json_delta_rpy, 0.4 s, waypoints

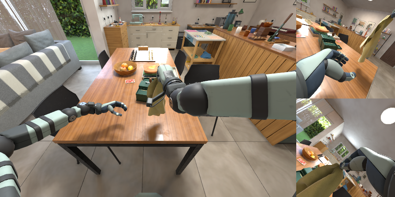R 538 -43 1102, 75 14 -65, 64 12 76, 0, tips 10 35 105, 15 40 105, 3 41 106, -11 39 102. L 533 144 885, -37 -88 -30, -92 39 1, 39, tips 12 -14 104, 18 -66 105, 3 -65 105, -11 -66 102. Base. Head 0 42. Camera 138 1 1340, 74 0 -67, 0 -100 0

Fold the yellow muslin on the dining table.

{"right": {"position": {"x": 0.0, "y": 0.1, "z": 0.0}, "thumb": {"thumb_x": 4.8, "thumb_y": 19.1, "thumb_z": -6.5}, "index": {"index_x": 1.9, "index_y": -9.0, "index_z": -3.5}, "middle": {"middle_x": 0.3, "middle_y": -5.1, "middle_z": -2.4}, "ring": {"ring_x": 0.0, "ring_y": 0.3, "ring_z": 0.3}}, "left": {"position": {"x": 0.0, "y": 0.1, "z": 0.0}, "thumb": {"thumb_x": 0.1, "thumb_y": 0.3, "thumb_z": 0.0}, "index": {"index_x": 0.0, "index_y": -0.1, "index_z": 0.0}, "middle": {"middle_x": 0.0, "middle_y": -0.1, "middle_z": 0.0}, "ring": {"ring_x": 0.0, "ring_y": -0.6, "ring_z": 0.0}}, "head": {"pan": 0.0, "tilt": 0.1}}
